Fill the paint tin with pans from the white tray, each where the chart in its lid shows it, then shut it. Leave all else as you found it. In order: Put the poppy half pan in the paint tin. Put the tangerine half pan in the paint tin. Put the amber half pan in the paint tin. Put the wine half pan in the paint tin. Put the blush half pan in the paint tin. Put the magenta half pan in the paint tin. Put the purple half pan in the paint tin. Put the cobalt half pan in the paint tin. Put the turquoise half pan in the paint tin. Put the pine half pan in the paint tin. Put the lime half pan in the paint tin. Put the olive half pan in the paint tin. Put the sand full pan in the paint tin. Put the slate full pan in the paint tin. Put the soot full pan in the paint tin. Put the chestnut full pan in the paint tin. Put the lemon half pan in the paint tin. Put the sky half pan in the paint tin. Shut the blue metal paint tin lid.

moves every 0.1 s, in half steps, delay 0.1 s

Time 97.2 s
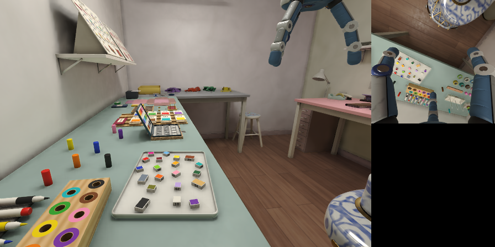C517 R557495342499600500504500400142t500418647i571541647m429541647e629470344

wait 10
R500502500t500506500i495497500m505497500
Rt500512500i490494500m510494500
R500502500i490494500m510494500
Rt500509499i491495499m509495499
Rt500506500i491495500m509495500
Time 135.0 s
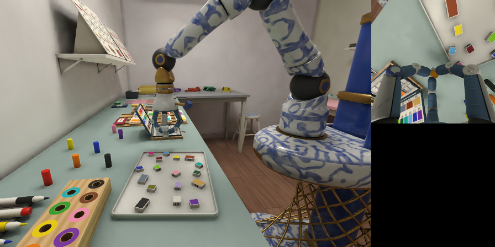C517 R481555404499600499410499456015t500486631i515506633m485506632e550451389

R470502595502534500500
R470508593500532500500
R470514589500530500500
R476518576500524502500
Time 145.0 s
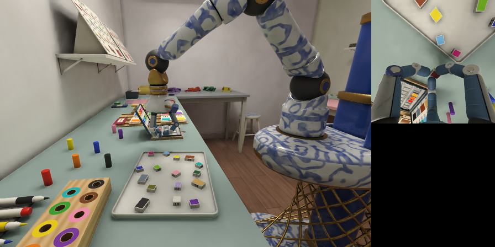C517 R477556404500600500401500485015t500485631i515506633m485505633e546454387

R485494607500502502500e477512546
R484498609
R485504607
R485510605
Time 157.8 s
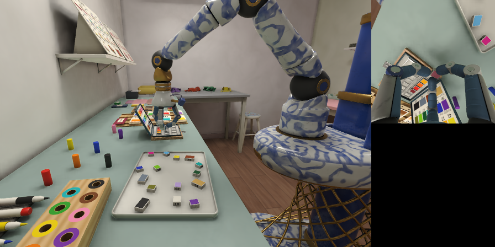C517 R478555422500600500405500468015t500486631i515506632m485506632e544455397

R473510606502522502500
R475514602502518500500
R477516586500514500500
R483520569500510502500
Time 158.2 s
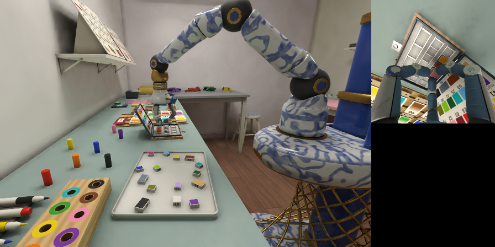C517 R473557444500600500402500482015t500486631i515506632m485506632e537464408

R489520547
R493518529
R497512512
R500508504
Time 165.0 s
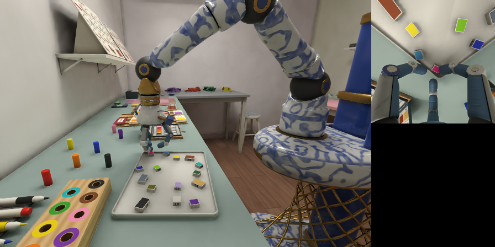C517 R473563385499600500403499475027t500478632i518511632m481511633e544461378

hold
hold
R500500500
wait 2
R502500500
R504508502500498500500
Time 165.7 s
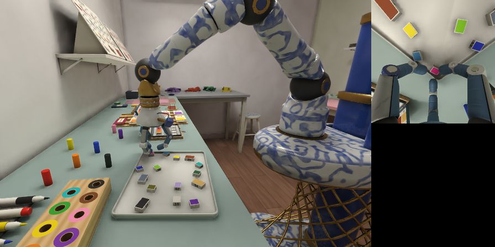C517 R473564384499600500403499474027t500478632i518511632m481511633e543461378

R504514504
R502514504500498500500
R502512502t500501500i498499500m502498500
Rt500504500i496498500m504497500
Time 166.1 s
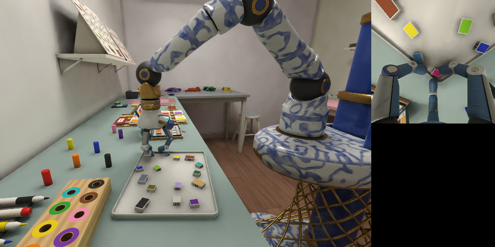C517 R473566385499600500404499472026t500479632i518510632m482511633e543462378

R500504500m504497500
Rt500504500i496498500m505498500
Rt500504500i496498500m504498500
Rt500504500i500499500m500501500
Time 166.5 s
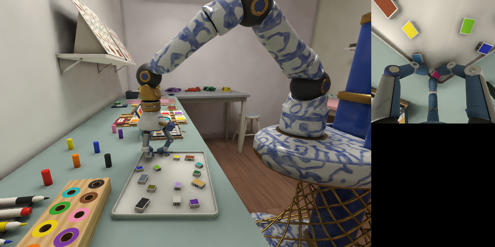C517 R473567385499600500404499472018t500483632i515509633m485508633e542462378

Rt500499500i498499499m501500499
Rt500500499i495498497m504498497
Rt500500498i494498496m506497497
Rt500502498
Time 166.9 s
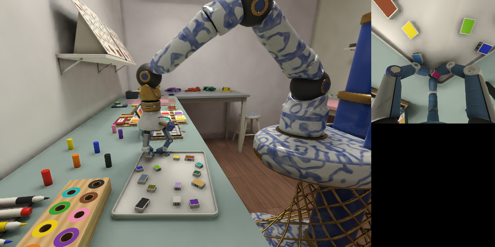C517 R473567385499600500404499472017t500484632i515507633m485507632e542462378

hold
hold
hold
R500486502
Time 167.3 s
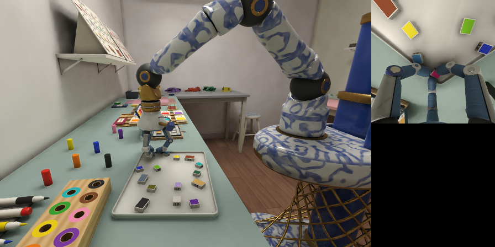C517 R473567385499600500404499472015t500486630i515507633m486506632e542462378

R499472510
R498460536500502500500
R497460566
R494464590500504500500
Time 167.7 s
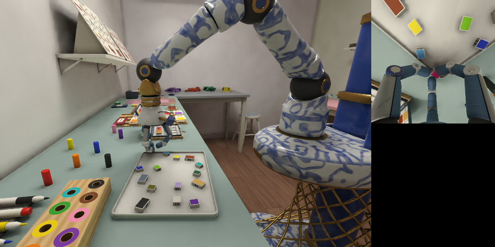C517 R473560392499600500404499473015t500486630i515507633m486506632e544459382

R495472602500506500500
R495482606500508500500
R495486608500506500500
R495490608502506500500e483510544
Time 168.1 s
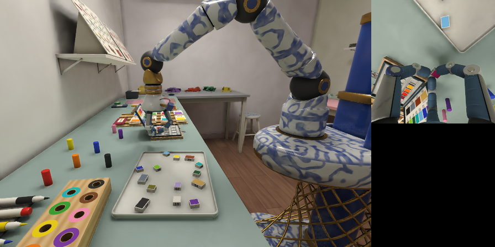C517 R472555414499600500403499478015t500486630i515507633m486505632e542458392

R494494610502508500500e481516544
R495500608500508500500e481520548
R495502608500506500500
R495506606502506502500
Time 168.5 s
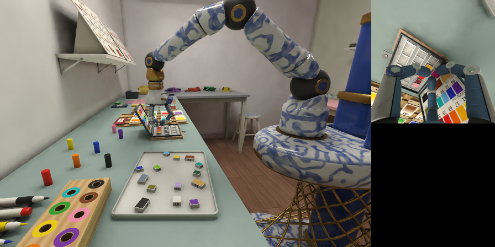C517 R471555433500600500402500482015t500486630i515507633m486505632e538462403

R493512600502506502500
R495518586
R497520568500502500500
R499520544
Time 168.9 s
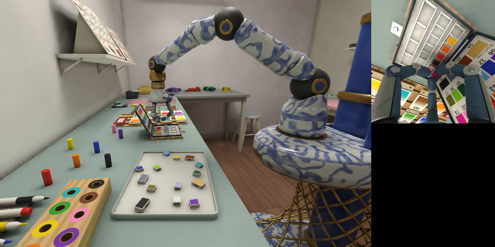C517 R470558453499600500401499485015t500486630i515507633m486505632e534468413

R499520524
R499514510
R500510504
hold
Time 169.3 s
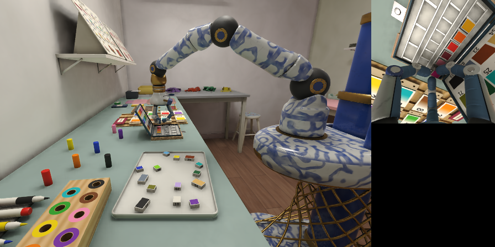C517 R469561458499600500401499485015t500486630i515507633m486505632e533470416

hold
hold
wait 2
R500502498500496500500
R498506498500486500500
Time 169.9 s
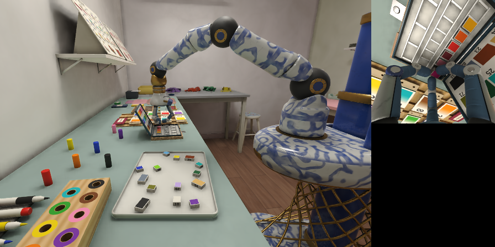C517 R470562458499600500401499485015t500486630i515507633m486505632e533470416

R498510500500484500500
R500510502
R500508500
R500508500
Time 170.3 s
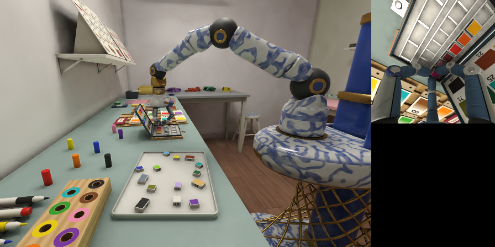C517 R469564458499600500403499477015t500486630i515507633m486505632e533471416

R500506500
hold
hold
hold
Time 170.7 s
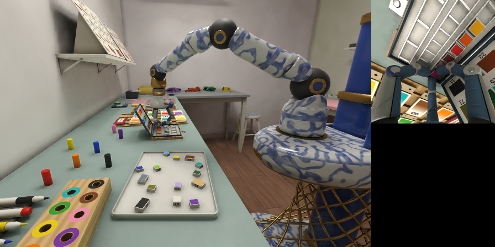C517 R469565458499600500403499478015t500486630i515507632m485505632e533472416

Rt500499501i496500498m504501498
Rt500496501i500502499m500503499
Rt500495502i502503500m498504500
Rm498504500
Ri502502501m498503501
